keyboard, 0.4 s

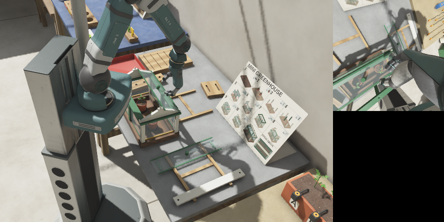R 43 979 1217, -55 76 35, 45 62 -64, 34, tips 15 23 125, 21 71 126, 4 71 125. Base. Camera 1233, 3 68 73, 100 -5 0

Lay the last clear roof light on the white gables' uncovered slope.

> d38 s58 i8 q21 l15 x1
